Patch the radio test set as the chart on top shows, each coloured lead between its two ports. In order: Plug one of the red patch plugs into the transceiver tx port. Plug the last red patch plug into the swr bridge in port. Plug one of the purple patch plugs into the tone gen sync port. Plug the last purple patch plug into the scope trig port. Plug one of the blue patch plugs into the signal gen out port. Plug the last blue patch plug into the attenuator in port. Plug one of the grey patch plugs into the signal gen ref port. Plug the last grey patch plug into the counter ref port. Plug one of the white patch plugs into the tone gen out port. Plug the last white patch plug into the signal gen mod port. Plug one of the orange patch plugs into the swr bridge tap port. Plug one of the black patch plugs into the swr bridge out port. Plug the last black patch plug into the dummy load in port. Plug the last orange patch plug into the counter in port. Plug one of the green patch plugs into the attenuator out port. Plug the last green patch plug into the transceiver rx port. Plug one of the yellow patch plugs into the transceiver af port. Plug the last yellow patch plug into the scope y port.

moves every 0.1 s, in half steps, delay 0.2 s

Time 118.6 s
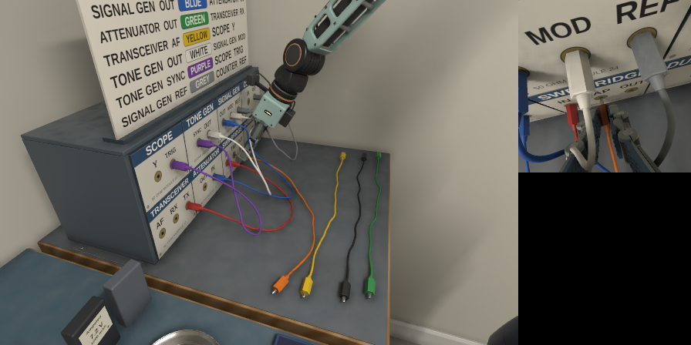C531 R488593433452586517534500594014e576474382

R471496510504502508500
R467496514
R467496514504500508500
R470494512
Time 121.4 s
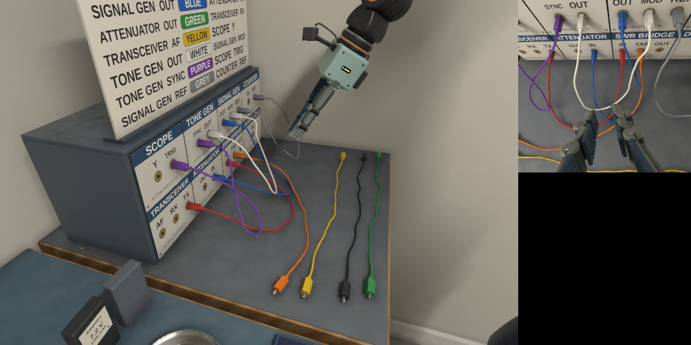C531 R520564402449586502503500600022e611446368

R538478390496458499500e545484465
R536478390498456499500e541486468
R536480390497456501500e538488473
R535482387496456500500e535490475
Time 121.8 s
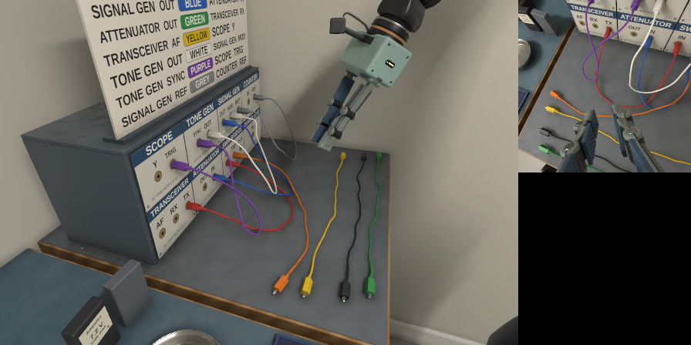C531 R529559379452587487473500596022e622442360

R533484387496456499500e530494477
R530490383498456499500e523496483
R528498384498458499500e514498492
R514518403497460501500e491508520
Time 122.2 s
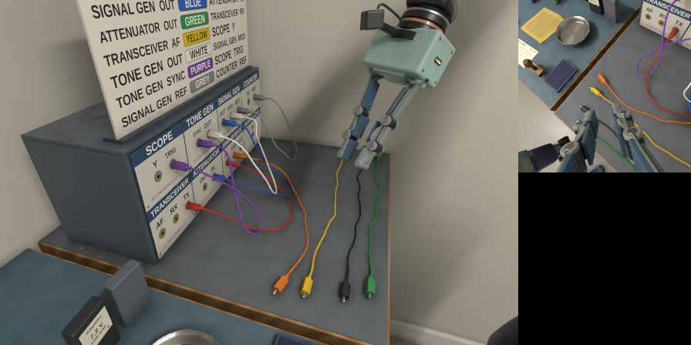C531 R537555355459587472444500583022e629439353

R493546431497460501500e456524561
R477572464498462499500e429548595
R469594491498466499500e414568611
R473608505500468500500e406580604
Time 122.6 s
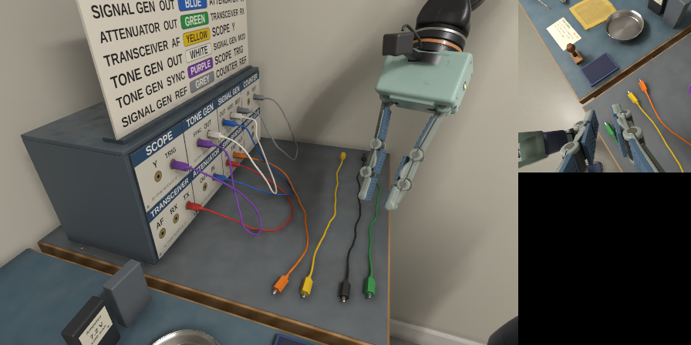C531 R538562336469586461422500563022e626440357

R482610508502470501500
R490602505503474499500
R495576502503482499500
R497552501502488501500
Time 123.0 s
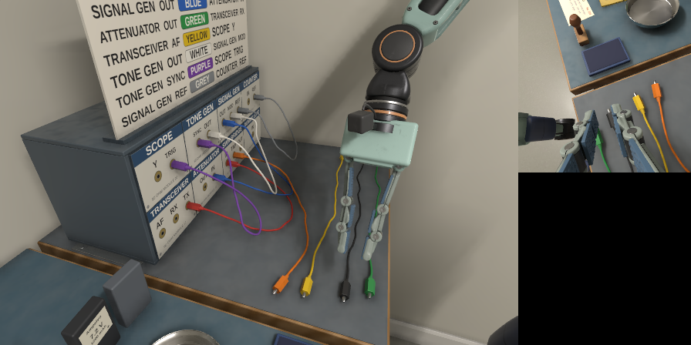C531 R533585337479586453409501542022e607457380

R499522502
R502504501
R500498500503500499500
hold
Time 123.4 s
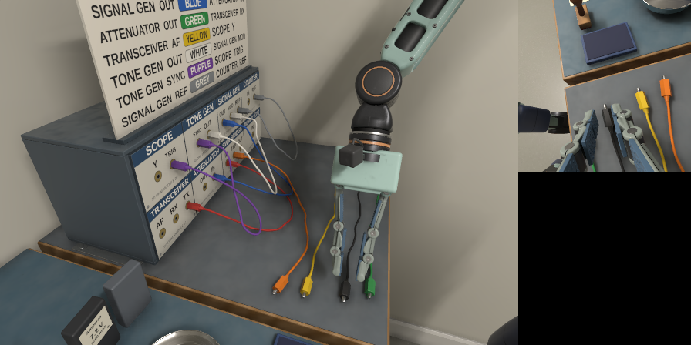C531 R532595337482586452406501535022e599467386

hold
R498524499502500501500
R496548499
R496550500
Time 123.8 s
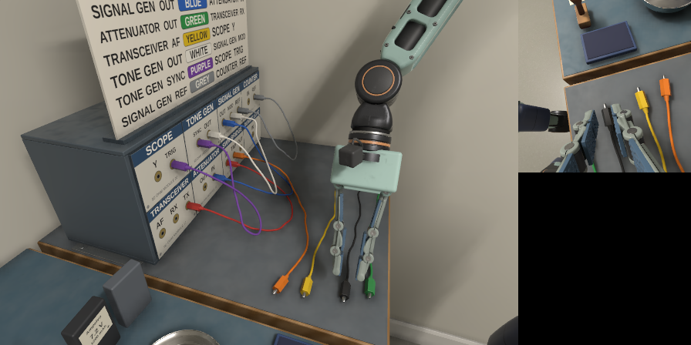C531 R532595337483587453406501535022e598466386

R499536502502500501477
R502520501
hold
R500510500500500500500
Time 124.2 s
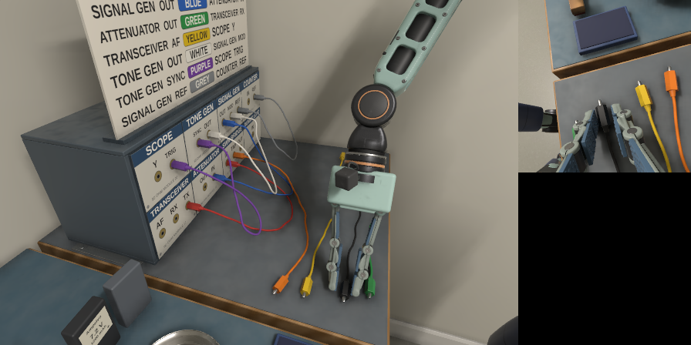C531 R532604337482587453406500535022e593472388

hold
hold
R497504503
R489476507500504500500
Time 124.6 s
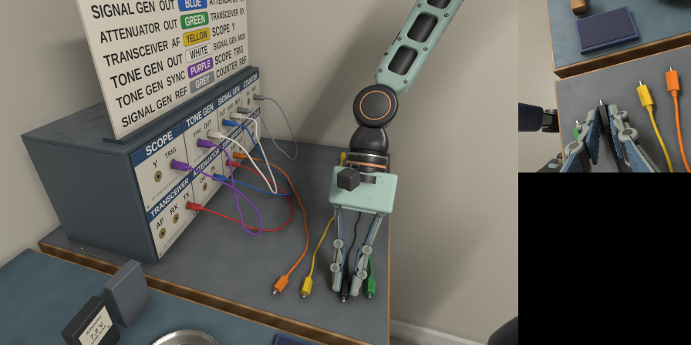C531 R532604337482587453406500535014e593472389

R479442516500512500500
R469412525500524500500
R458400538500534500500
R457400554500542500500
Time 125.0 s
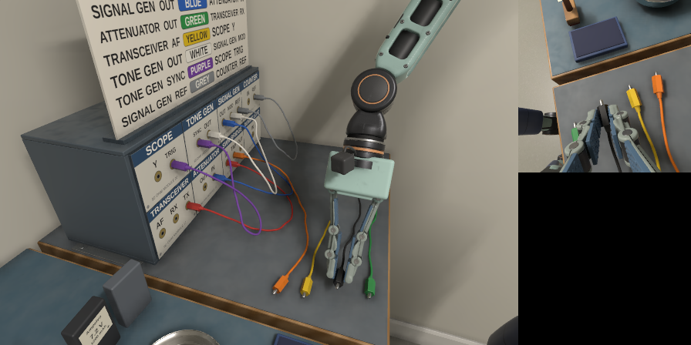C531 R529596339480587455409500541014e596468387

R462406569499546502500
R470414581497546501500
R475418591497548501500
R479426597499548502500
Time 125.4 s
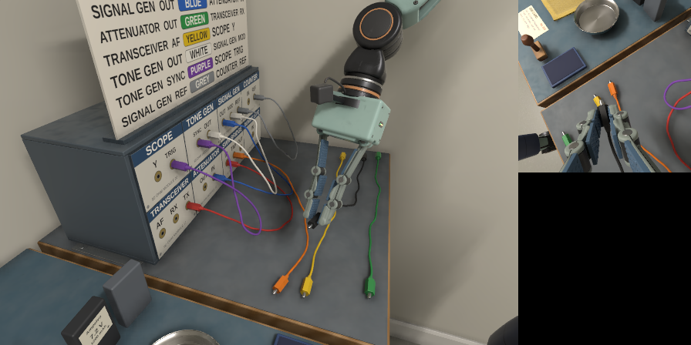C531 R520575352467587464426499567014e606454377

R483430598499548502500
R487436604499546502500
R491446610500544500500
R496458616502544501500
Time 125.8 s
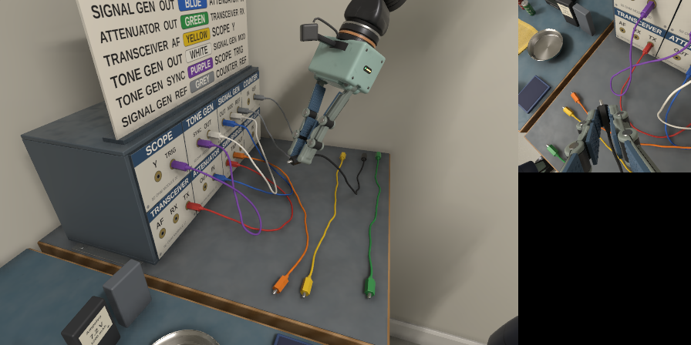C531 R516558372456587477454500589014e614446367

R498470616502542501500
R504486617502540501500
R508500622502538501500
R513518620502534501500
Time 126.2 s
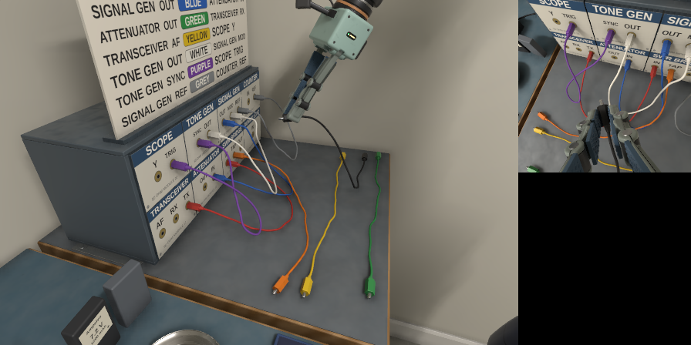C531 R515550397451587492484500599014e614443364

R515532616502532501500
R512546613502530501500
R503556608502528501500
R491572595503524499500
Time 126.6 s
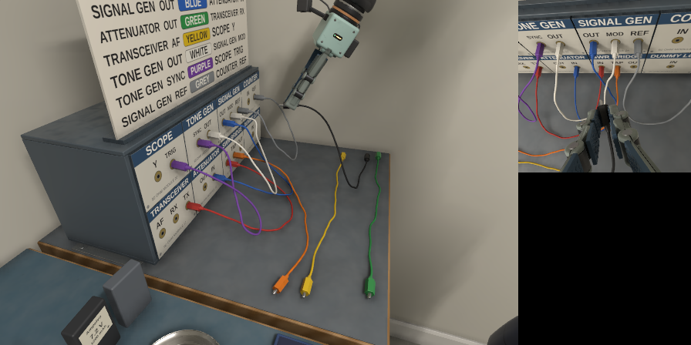C531 R518555424450586505510500600014e611448370

R478588577503520499500
R461600554502518501500
R447606534502516501500
R435600510503514499500
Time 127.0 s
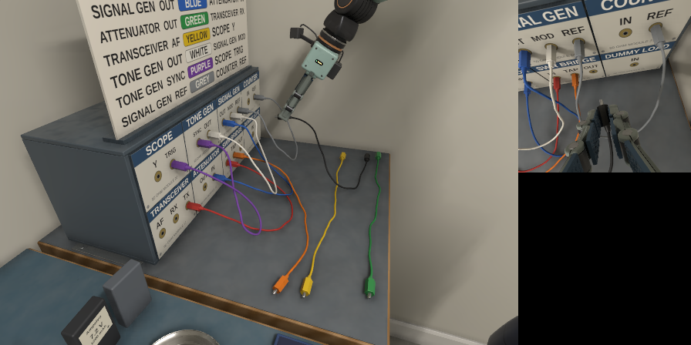C531 R515572443452587513527501596014e603460382

R429584491503510499500
R437550479
R449522477502502501500
R471508485
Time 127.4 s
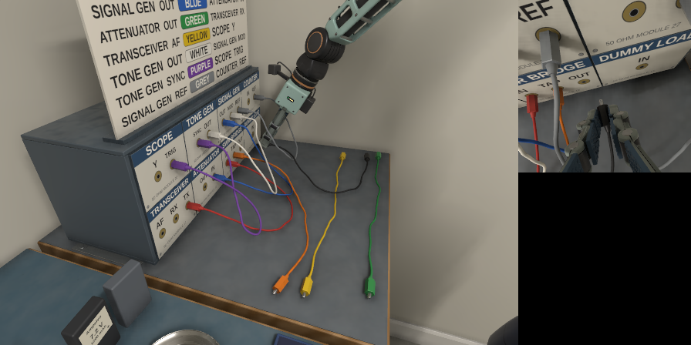C531 R501591444453587517535500594014e588474388

R491502495
hold
hold
R489500500
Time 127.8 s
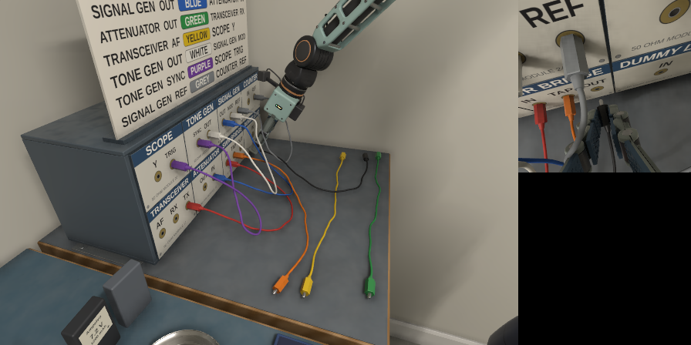C531 R496593442453587518536499593014e581476386

R480498503498502499500
R479498505
R483500506
R482500508
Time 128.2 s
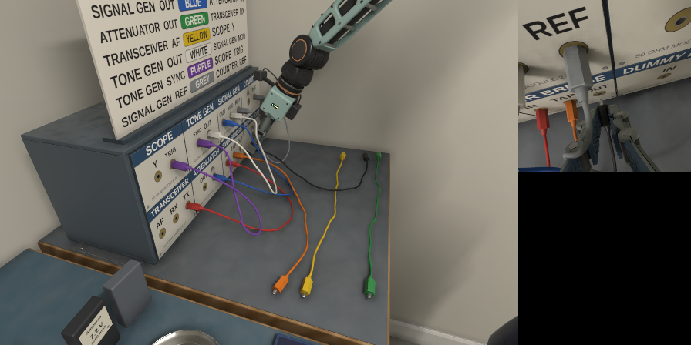C531 R493593443454587518536500593014e580477386

R480500508501500503500
R476498508
R470496512502500507500
R467496514504500508500
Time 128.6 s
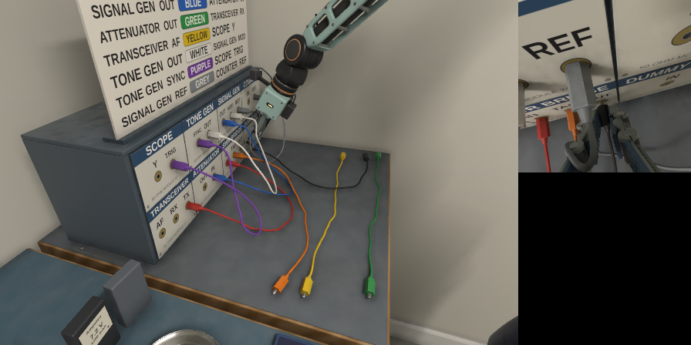C531 R491593444454587518537500593014e577479386

R465496515
R465494513505502508500
R475494510
R488496504503500503500
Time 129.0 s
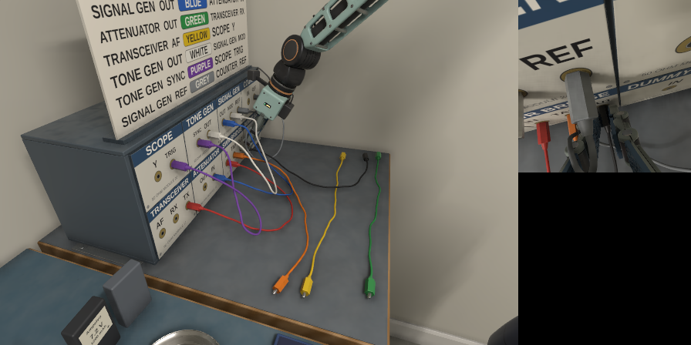C531 R490593444454587517536501593014e576480387

R503496499500500500500
R505498498500500500500
hold
hold
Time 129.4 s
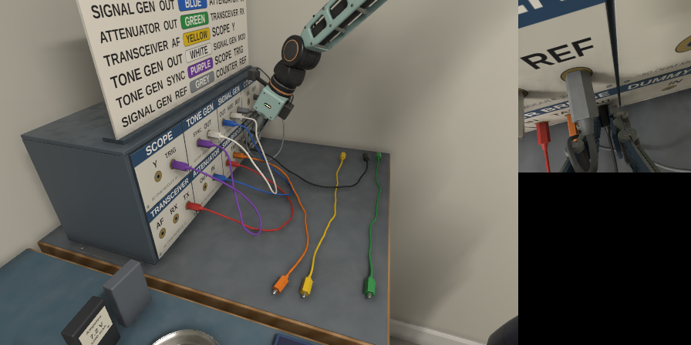C531 R490593444453587518537501593014e577479386

R501498498
hold
hold
R503498499
R500500500
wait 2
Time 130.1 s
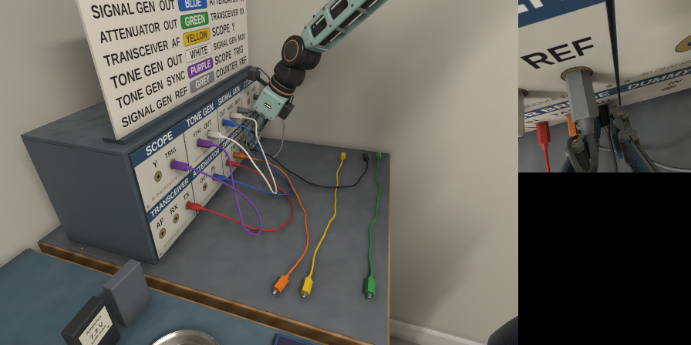C531 R490593444453586518537500593014e577479386

hold
R500500500500500500510
R500500500500500500508
hold
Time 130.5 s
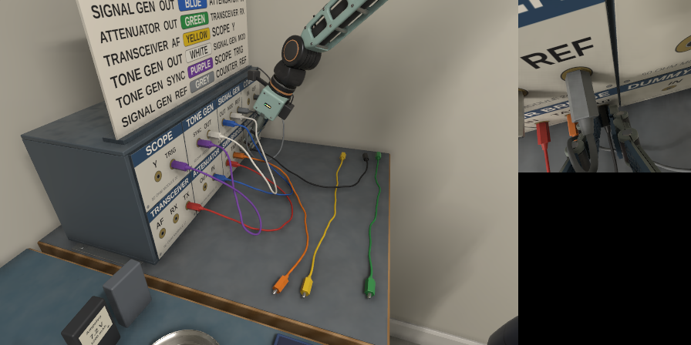C531 R490593444453587518536501593014e577480386

hold
R505494498
R526474488
R550450480
